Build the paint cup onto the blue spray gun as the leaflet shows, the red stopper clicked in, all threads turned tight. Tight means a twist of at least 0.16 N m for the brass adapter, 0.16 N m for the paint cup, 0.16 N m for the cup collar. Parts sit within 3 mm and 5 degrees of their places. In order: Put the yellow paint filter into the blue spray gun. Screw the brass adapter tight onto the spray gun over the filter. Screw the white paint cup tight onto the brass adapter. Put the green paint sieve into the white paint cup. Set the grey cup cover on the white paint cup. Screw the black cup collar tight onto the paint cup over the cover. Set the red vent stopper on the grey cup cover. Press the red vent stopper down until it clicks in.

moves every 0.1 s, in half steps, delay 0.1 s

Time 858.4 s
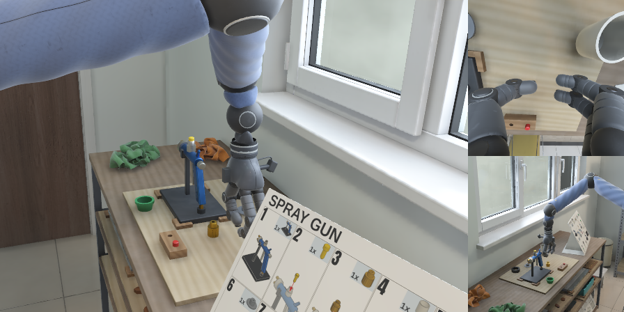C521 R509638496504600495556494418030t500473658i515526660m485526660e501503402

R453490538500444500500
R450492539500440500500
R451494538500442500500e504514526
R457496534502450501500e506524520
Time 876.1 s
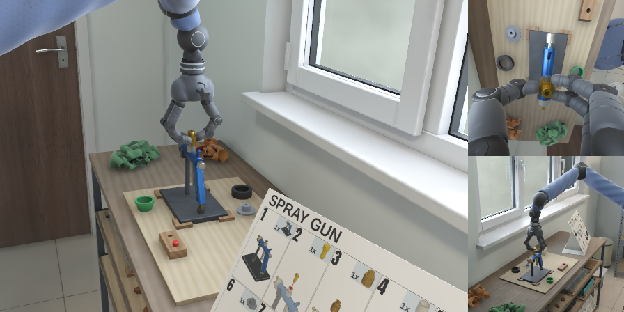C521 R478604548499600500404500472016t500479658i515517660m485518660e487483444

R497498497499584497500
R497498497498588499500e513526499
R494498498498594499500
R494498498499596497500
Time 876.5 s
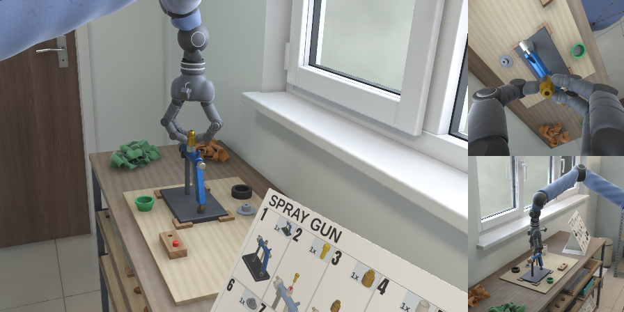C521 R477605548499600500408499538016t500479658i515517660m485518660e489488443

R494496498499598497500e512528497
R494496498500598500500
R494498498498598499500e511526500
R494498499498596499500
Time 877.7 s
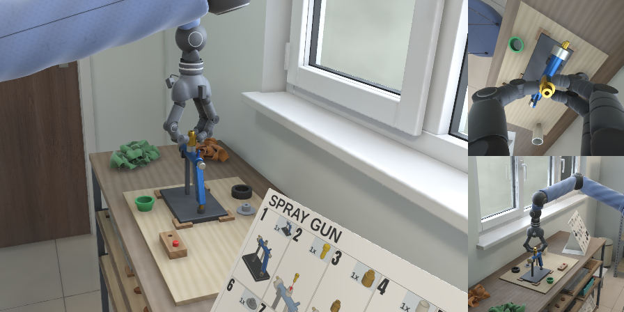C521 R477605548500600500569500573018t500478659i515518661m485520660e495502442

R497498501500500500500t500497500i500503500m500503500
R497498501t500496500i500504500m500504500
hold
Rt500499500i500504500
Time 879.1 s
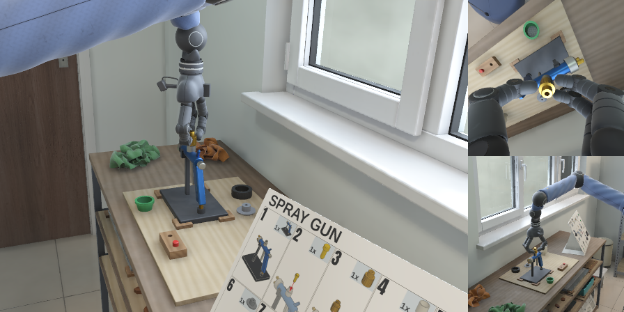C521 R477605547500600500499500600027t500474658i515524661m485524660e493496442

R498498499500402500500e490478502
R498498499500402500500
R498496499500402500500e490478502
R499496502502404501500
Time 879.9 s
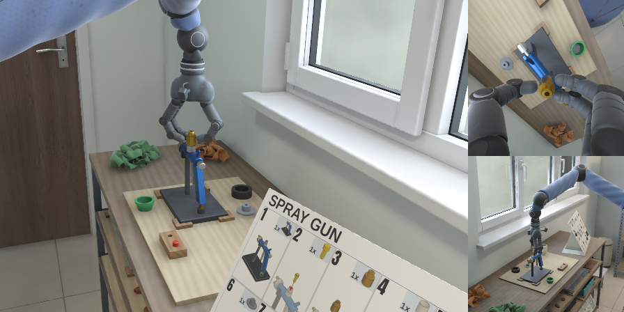C521 R478604548500600500400500509027t500475658i515524661m485524660e488485443

R497496501500404500500
R497496501500404500500
R497498501502404501500e483474508
R497498503502402501500
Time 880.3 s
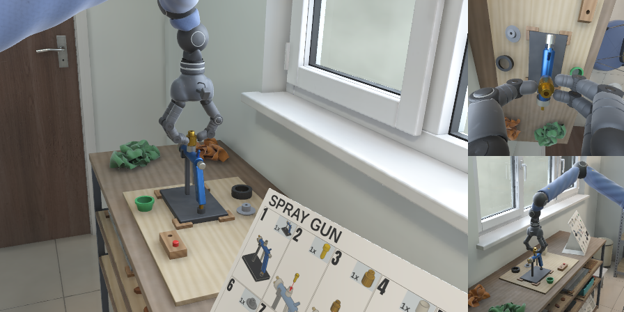C521 R478604548500600500420500439027t500475658i515524661m485524660e484478445

R497496503503402499500
R497496501501402498500e478472510
R497496501500400500500
R495496502500400500500e477472514
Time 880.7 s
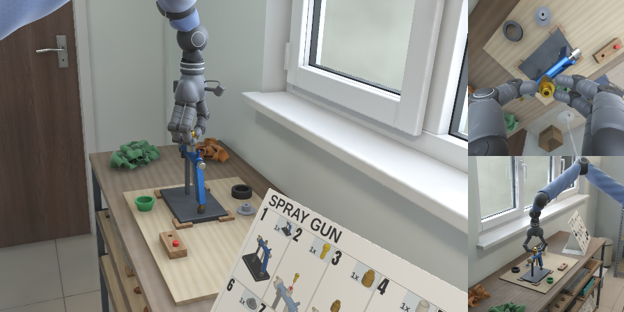C521 R478604548500600500483500402027t500475658i515524661m485524660e479471447

R495498502502398501500
R497498501502398501500e475472513
R496498500500400500500
R496496500500404500500t500504500i500496499m500496499
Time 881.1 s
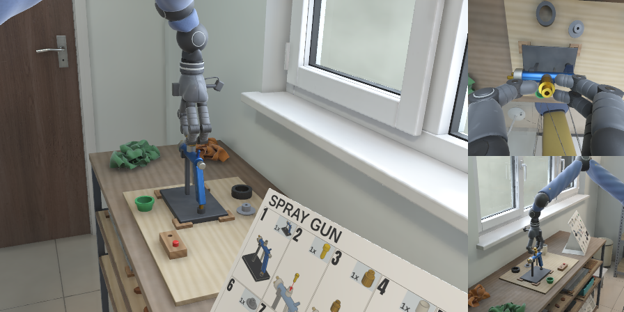C521 R477605549500600500556500417027t500475658i515524661m485524660e472464450

R496496500500436500500t500506500i500494499m500495499
Rm500495500
Rt500498500i500495500m500495500
Rt500500499i500499500m500499500
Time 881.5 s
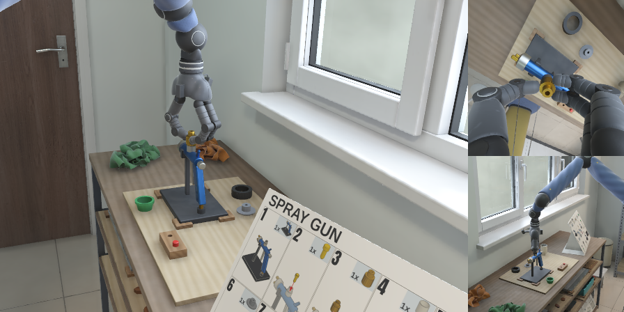C521 R477604549500600500583500444018t500479659i515519660m485520660e470461451

Rt500506497i500496498m500496498
Rt500511494i500493496m500493496
Rt500512493i500491495m500491495
R496498500500504500500t500513494i500490495m500489495
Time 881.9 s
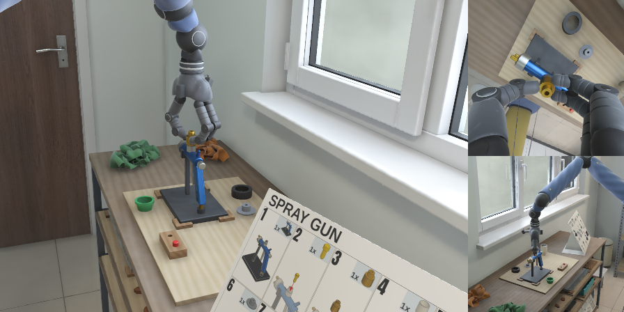C521 R477604549500600500582500443016t500479658i515518660m485519660e470461451

R497498501500538500500e537540485
R497498501502578501500
R500500500502598501500i500489495
R498500499500602500500
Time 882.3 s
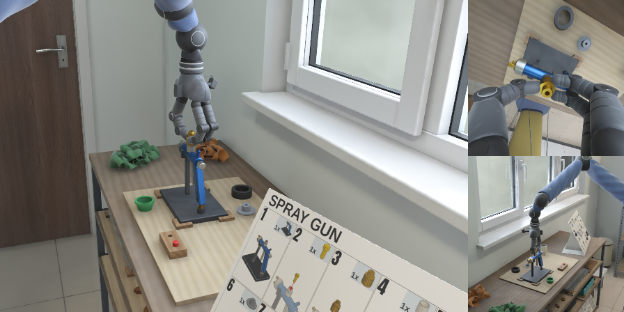C521 R477604549500600500556500417016t500480658i515518660m485519660e477469448

R498500499500604500500
R498500499500602500500e528538490
R498500499500598500500
R499500497500598500500
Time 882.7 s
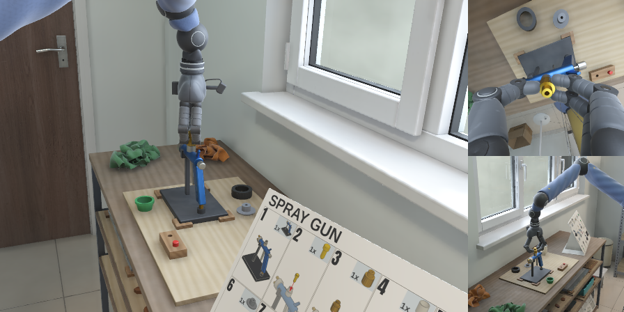C521 R478604549500600500474500403016t500480658i515518660m485519660e482476446

R499498497500600500500e524536491
R497498497501596498500
R497498497501588498500e516528494
R497498497500584500500e508516497
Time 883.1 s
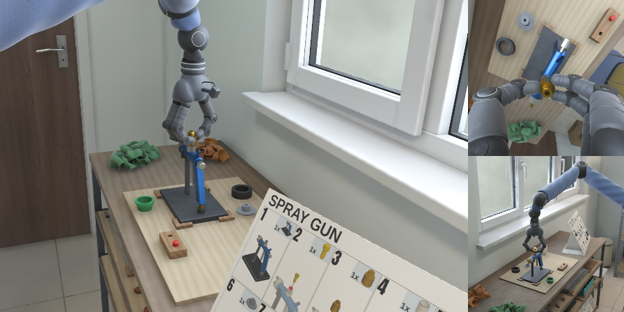C521 R478604548500600500422500438016t500480658i515517660m485518660e486482444

R496498498500588500500
R496498498499594497500e515526496
R494498498499596497500
R494498498499598497500e516532498
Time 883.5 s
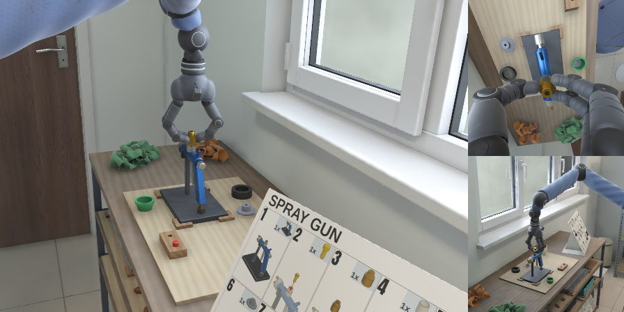C521 R478604548500600500400500500016t500480658i515517660m485519660e489487443

R494498498501598498500
R494498498501598498500e514530497
R494498498498598499500
R494498499498598499500e509526504
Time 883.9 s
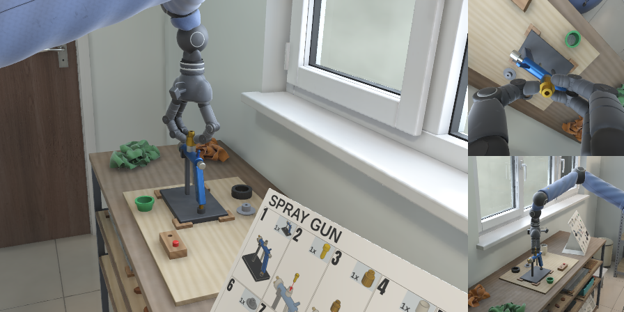C521 R477605548500600501426499567016t500480658i515517660m485519660e492493442

R494498499498600499500
R494498499498598499500
R494498499498598499500e509526504
R495498502498598499500
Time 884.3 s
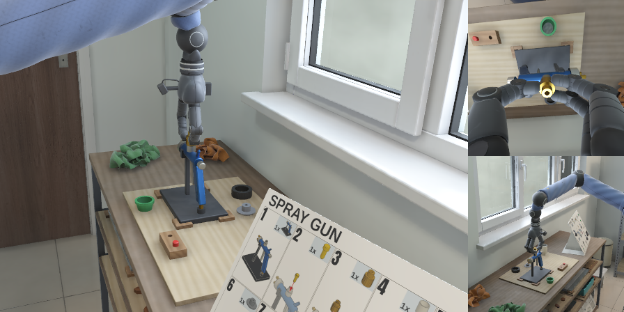C521 R477605548500600501491499600016t500480658i515517660m485519660e494498442

R495498502498598499500e507524505
R495498502498598499500
R495498502498584499500t500507497i500494497m500493497
R496498500498544499500t500501499i500499499m500499499
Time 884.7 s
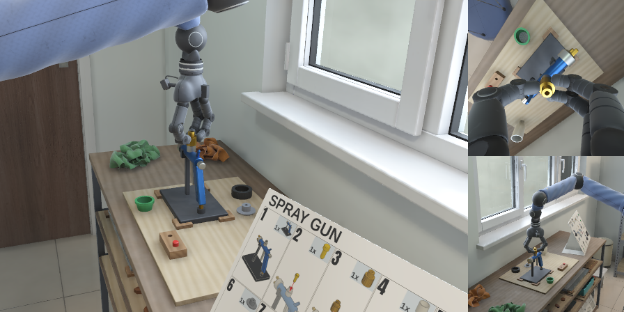C521 R477605548500600501560499580016t500480658i515518660m485519660e496503442

Rt500499500i500501500m500501500
Rt500497500i500502500m500502500
R497498501499500502500t500496500i500504500m500503500
Rt500496500i500504500m500504500
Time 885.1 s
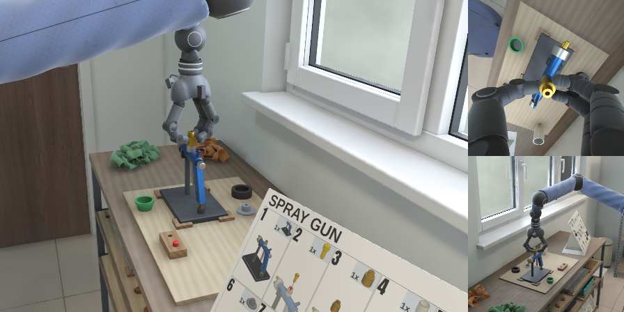C521 R476605548500600500568500573020t500477659i515519660m485521660e496503442

Rt500498500
Ri500503500
hold
hold
hold
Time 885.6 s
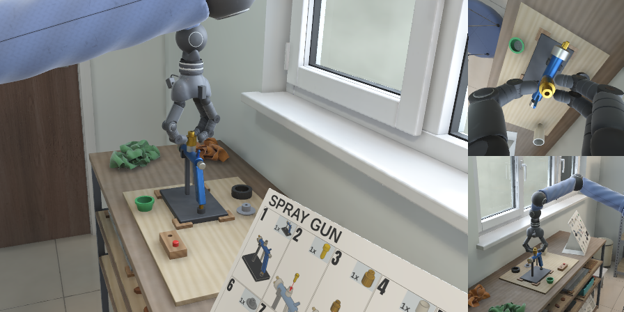C521 R476605548500600500569500573027t500475659i515524660m485524661e496503442

hold
R497498501501462498500e484454502
R496498498501424498500e480442502
R496494498500410500500
R498498499499408502500e494484499
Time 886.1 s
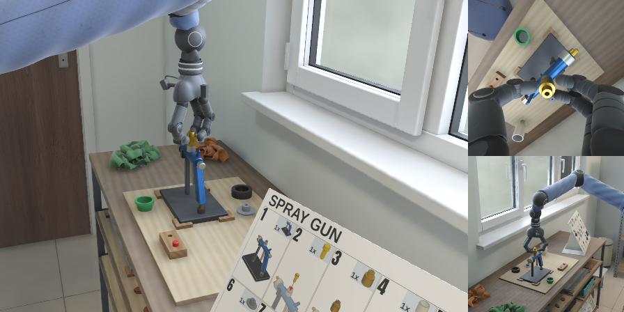C521 R476605548500600500530500595027t500475659i515524660m485524661e493495443

R500498500502406501500e489474500
R498498499502404501500
R498496499500400500500
R498498499500400500500e489478506
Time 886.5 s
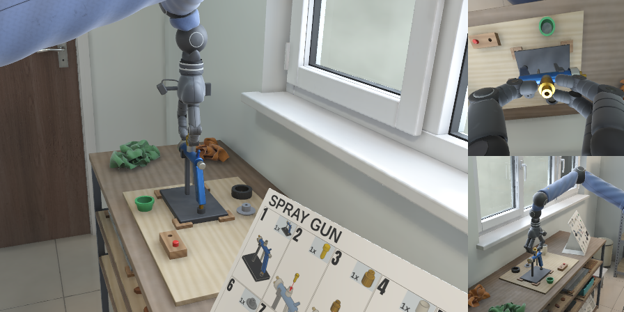C521 R477605547500600500459500591027t500475659i515524660m485524661e490489443

R497496501500402500500
R498496499500402500500
R500498500500400500500e487478505
R499496502502404501500e492488503
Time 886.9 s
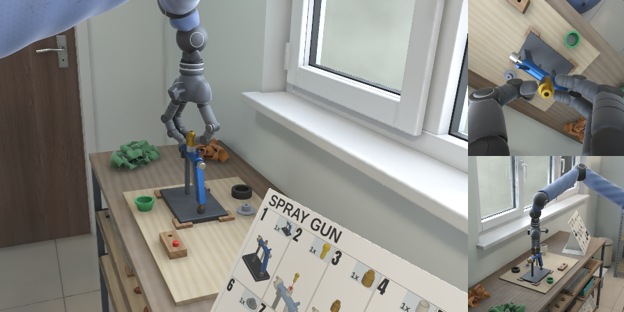C521 R477605547500600500408500538027t500475659i515524660m485524661e487483444

R497496501502410501500
R499498502500412500500
R499498502501406498500e484476511
R497498501501402498500
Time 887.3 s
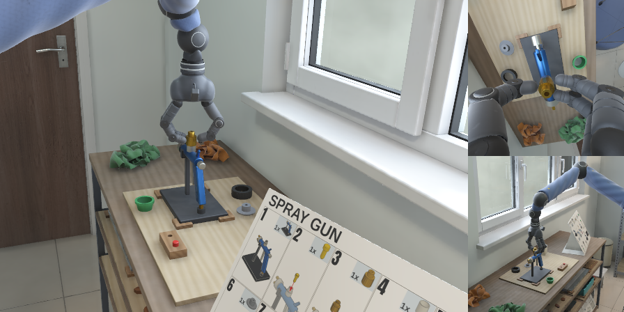C521 R478605548500600500405500470027t500475659i515524660m485524661e484479445

R496496500500402500500e481474509
R497496503500402500500
R498496504502402501500e480474511
R497498501502402501500
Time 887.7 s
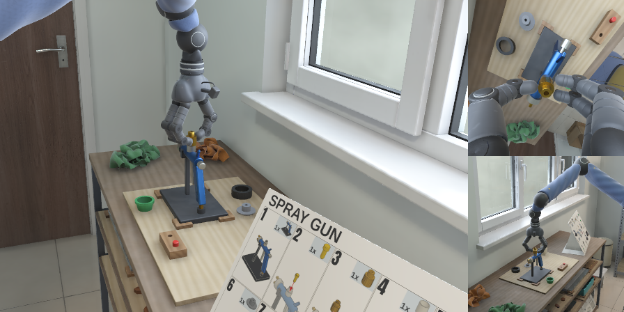C521 R478605548500600500450500413027t500475659i515524660m485524661e480472447

R497496501500402500500
R495498502500402500500e473472517
R497496503502400501500
R496496500502398501500
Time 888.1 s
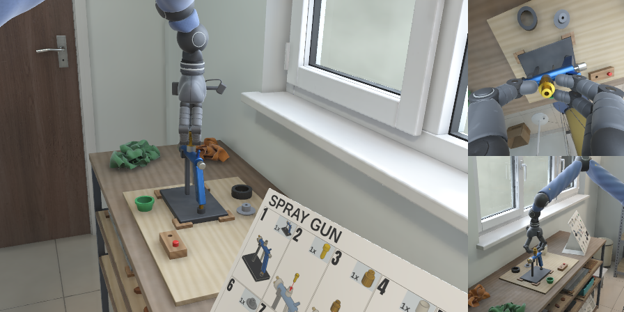C521 R477605549500600500522500403027t500475659i515524660m485524661e474466449

R496496500500414500500t500506500i500495500m500494500e476474516
R496498500500452500500
Rt500505500i500495500m500494500
Rt500498500i500495500m500498500
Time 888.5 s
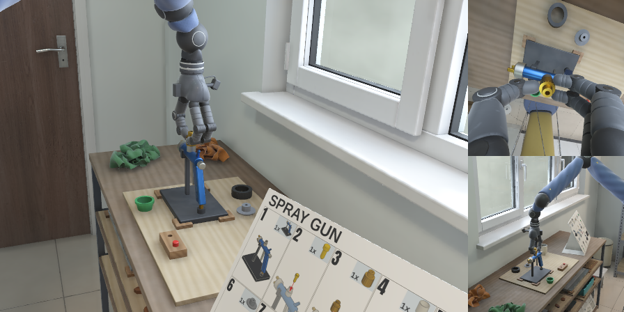C521 R477604549500600500560500420018t500479659i515520660m485520661e470461451

Ri500495499m500500499
Ri500494499
Rt500505498i500498499m500496499
Rt500510495i500495497m500492497
R495498502500516500500t500510495i500494497m500492497e519524495
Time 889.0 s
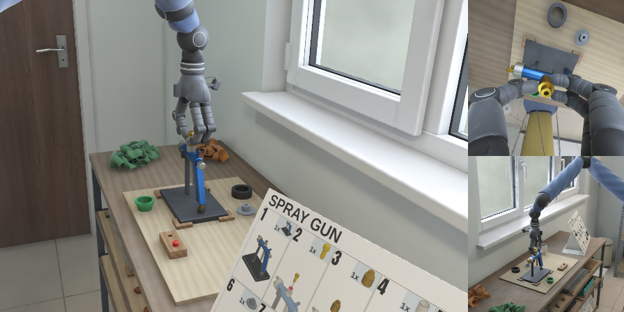C521 R477604548500600500559500419017t500477659i515517660m485518660e470462451

R497498501500554500500i500493496e542550483
R498498499500586500500t500510495i500492496m500491496
R498500499501598498500t500511494i500491495m500490495
R498498499499600497500t500512494i500490495m500489495
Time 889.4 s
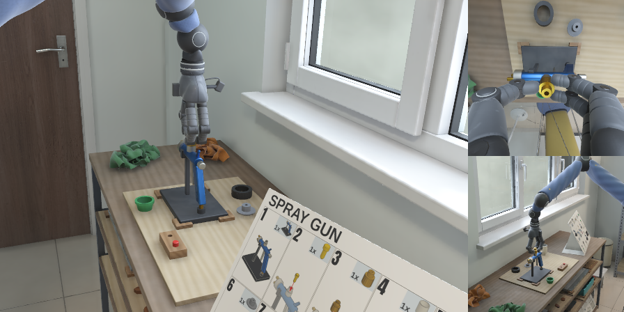C521 R477605548500600500518500402016t500478658i515517660m485518660e478470447

R498498499500600500500
R498498499500600500500e528538490
R499498497500600500500
R498498499501600498500e523534493
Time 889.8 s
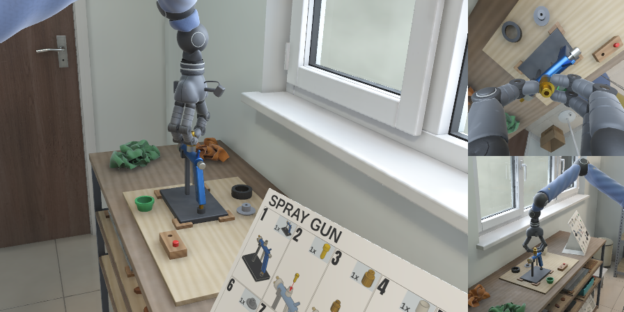C521 R477605548500600500446500416016t500479658i515517660m485518660e484478445

R499498497501598498500
R497498497500592500500
R497498497500586500500e510520498
R497498497499586497500e504508500
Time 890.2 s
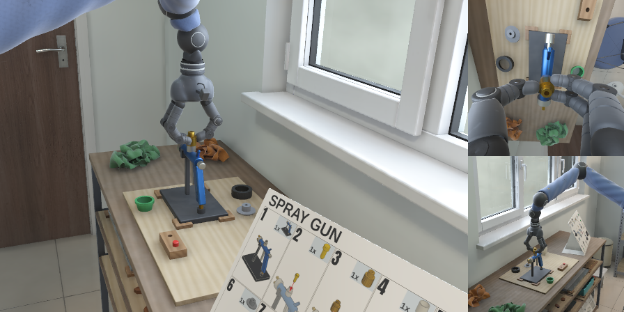C521 R477605548499600500404499472016t500479658i515517660m485518660e487483444

R496498498499594497500
R496498498500598500500e515528496
R497498497500596500500
R494498498499596497500
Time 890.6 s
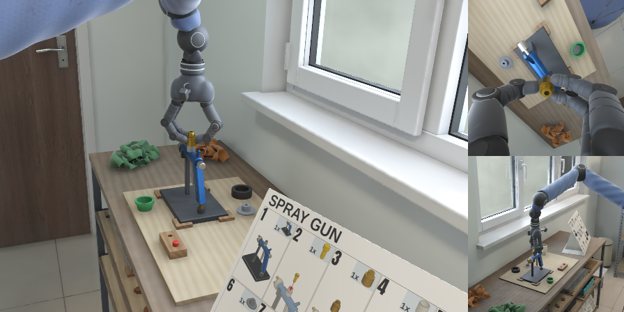C521 R477605548499600501409499541016t500479658i515517660m485518660e490488442

R494498498499596497500e512528503
R494498498498596499500
R494498498498596499500
R494498499498594499500e509526504
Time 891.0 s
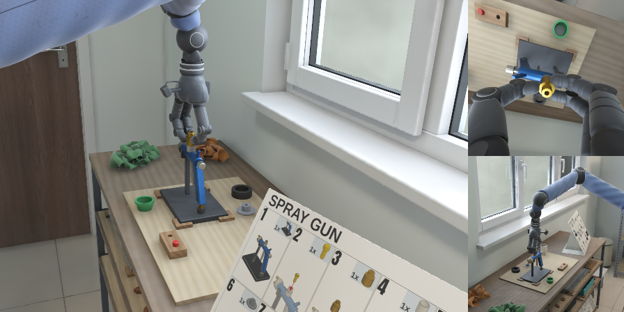C521 R477605548500600501459499591016t500479658i515517661m485518660e492494442

R494498499498594499500e506520507
R494498499498592499500e492486509
R496498500498588499500m500487493e480458511
R497498501498576499500e480460511
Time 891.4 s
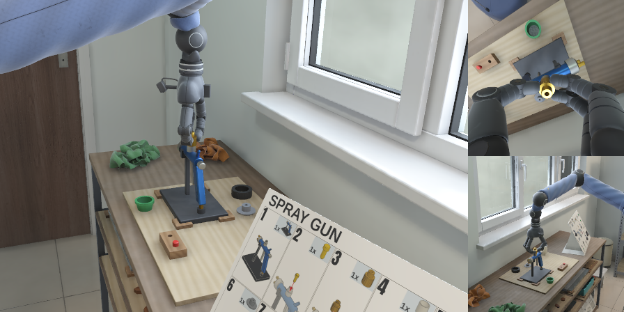C521 R476605548500600501535499594015t500480658i515514660m485520661e491491443

R498498499498562499500
R498496499500546500500e501506503
R501496498499534502500t500512495i500493496m500483492
R501496498499520502500
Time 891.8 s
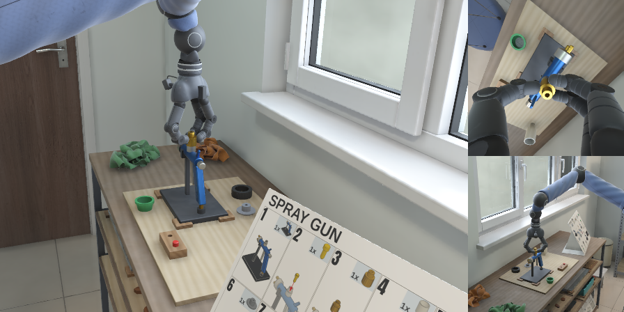C521 R476605548500600501564499577014t500480658i515512659m485521661e490490443

hold
Ri500496497m500482491
hold
Rt500509496i500497498m500485493
Rt500504498i500499499m500494497
Rt500499500i500501500m500501500
Rt500498500i500502500m500502500
Rt500497500i500503500m500503500
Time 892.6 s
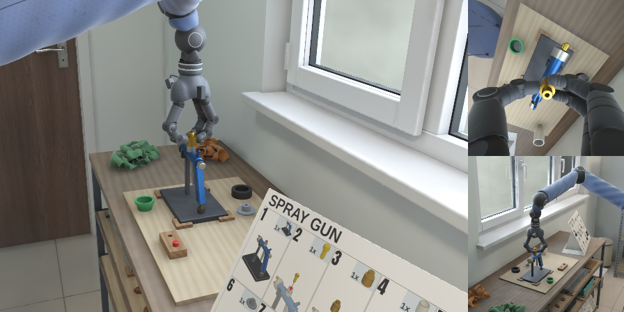C521 R476605548500600500569500573016t500479659i515513659m485522661e490490443

Rt500496500i500504500m500504500
Rt500494500i500512500m500505499
Rt500497500i500513500m500501499
Ri500511500
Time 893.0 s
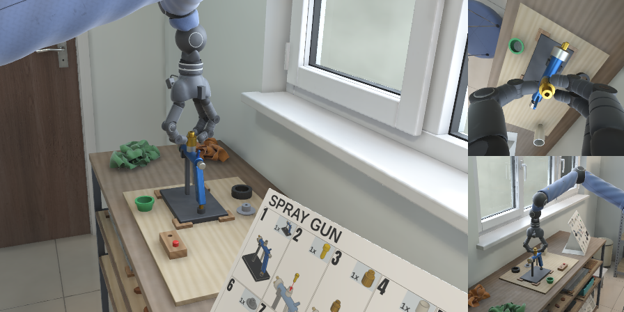C521 R477605548500600500569500572027t500474659i515521659m485526661e490490443

Ri500503501
Ri500499501
hold
hold
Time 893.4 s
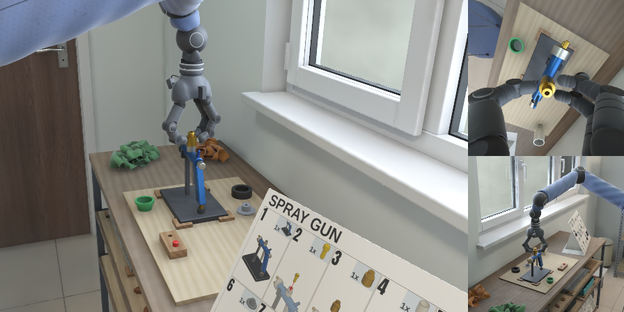C521 R477605548500600500569500573030t500473659i515526660m485525660e490490443

Ri500499500
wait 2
R496490500
R496482500
R498472499
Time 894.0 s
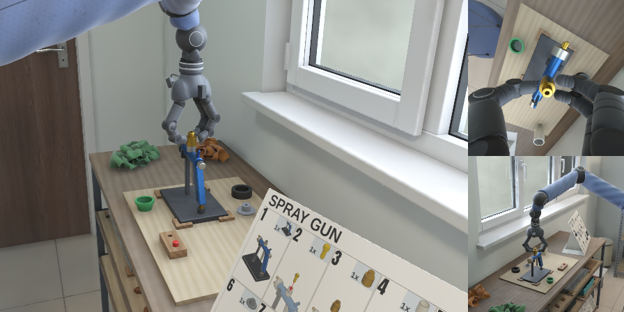C521 R476603548500600500569500573029t500473659i515525660m485525660e490489443

R500464500t500496500i500504500m500503500e493482497
R509462493501488498500t500490502i500512504m500512504e484460491
R521466483501476498500t500487507i500514507m500514507e479448484
R534472471500462500500t500490507m500510506e486458472
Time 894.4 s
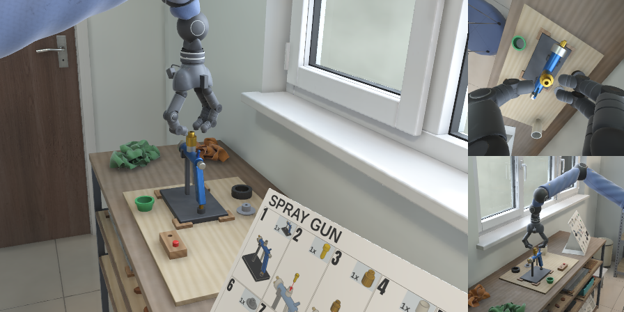C521 R479596546500600501562499578048t500464662i515535664m485535664e487481440

R545482461500450500500e496476463
R554494451500440500500i500501501e504486456
R556502446500432500500e513504451
R559510440500426500500e515508445
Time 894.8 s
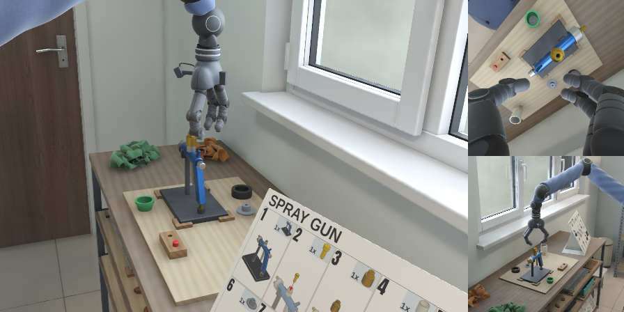C521 R491595536500600501522499597057t500459666i515539667m485539667e487477430

R563516436501422498500e511502446
R564520434501418498500e507498449
R562524433500418500500e507500449
R562528433500418500500e507502455
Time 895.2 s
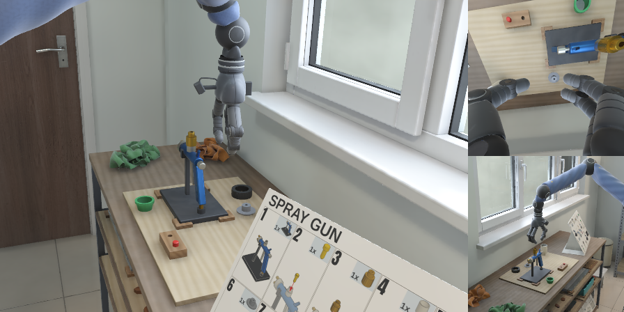C521 R505600521499600501463499593057t500459666i515539667m485539667e489476417

R564530434501418498500e505502459
R563532431501418498500e503504462
R560534432500418500500e504504467
R559534434500420500500e505506474
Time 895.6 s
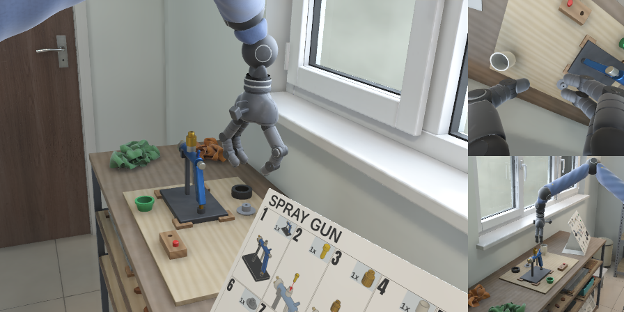C521 R520608506499600501416498554057t500459666i515539667m485539667e489476408

R558536436501422498500e505506478
R556538437501424498500
R550536441500430500500e517534470
R544532449500440500500e529560458
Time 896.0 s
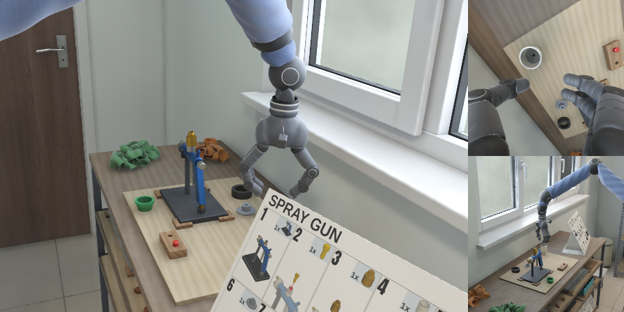C521 R532616493498600501400498500057t500459666i515539667m485539667e491479402

R535528459501452498500e530564461
R524522469499464497500e523550473
R511514485499480497500e516538487
R501508498e511530494
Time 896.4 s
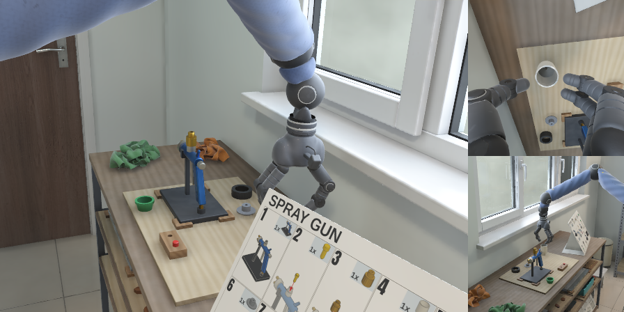C521 R539622486499600500404499473057t500459666i515539667m485539667e496489395

R497502501e507520499
Re506512502
R497496501500500500500
hold
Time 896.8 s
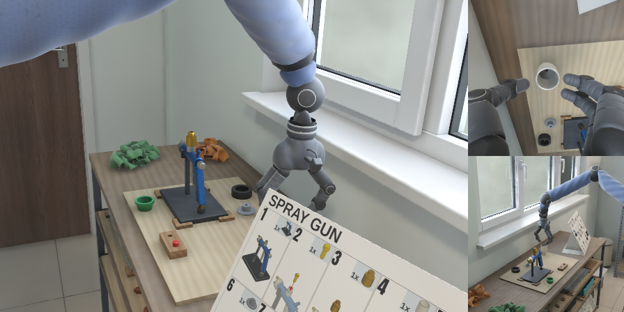C521 R539622486499600500404499472057t500459666i515539667m485539667e496491394

R496498500
R494506499
R494516498e511530496
R494526498e517550490
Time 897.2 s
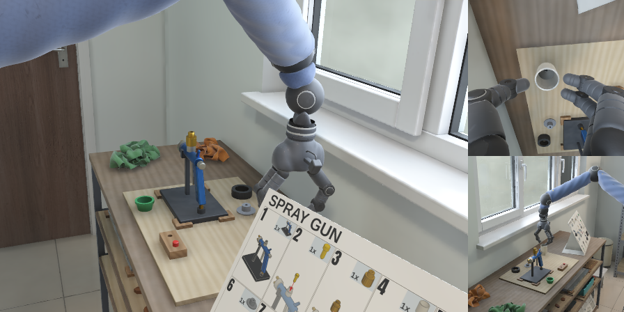C521 R538624486499600500404499472057t500459666i515539667m485539667e497493394

R494534498e521560487
R496534498e520560489
R496532500e518558493
R497522501e514548493
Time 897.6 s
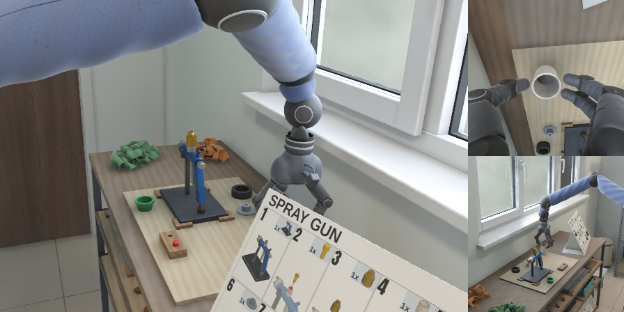C521 R538633485498600500404498472057t500459666i515539667m485539667e501505391

R497510501e509534495
R497502501e505520498
hold
hold
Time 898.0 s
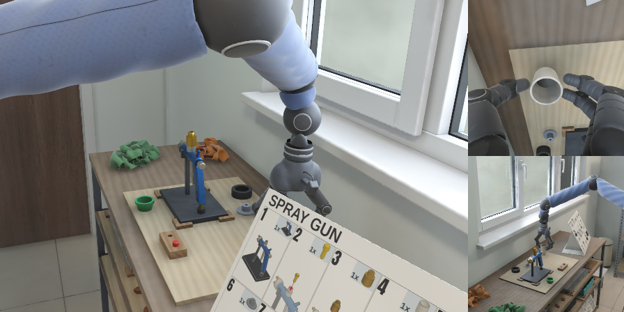C521 R538634485499600500404499473057t500459666i515539667m485539667e502509390

Rt500502498i500496495m500497495
Rt500505493i500495493m500495493
Rt500505493i500495494m500495494
Ri500496497m500496497
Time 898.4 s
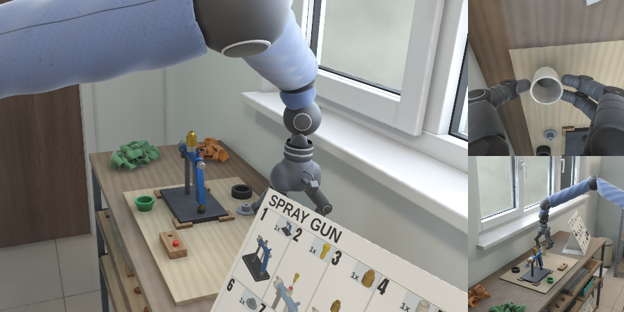C521 R538634485499600500404499472047t500464659i515534660m485534661e502509390

Ri500496499m500496499
Rt500499503i500495500m500495500
Ri500499500m500499500
Rt500505501i500498499m500498499
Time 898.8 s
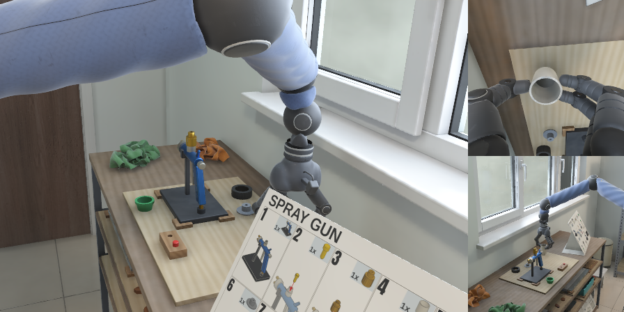C521 R538634485499600500404499472046t500463661i515531660m485531660e502509390

Rt500510497i500495497m500495497
Rt500511496i500493497m500493497
Rt500510496i500492498m500492498
Rt500510494m500492498
